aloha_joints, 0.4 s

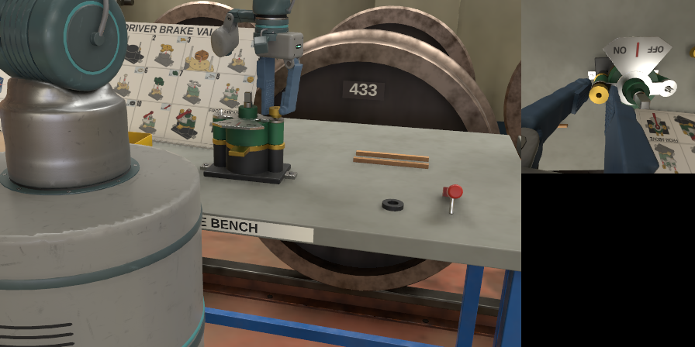R joints 30 29 113 0 39 1, 455 -249 989, -1 1 -100, 52 85 0, 28. Torso joints 247. Camera -670 -273 1251, 94 3 -33, 4 -100 1
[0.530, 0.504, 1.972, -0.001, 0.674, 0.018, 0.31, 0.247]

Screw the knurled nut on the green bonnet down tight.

[0.545, 0.523, 1.938, 0.008, 0.680, 0.974, 0.18, 0.247]
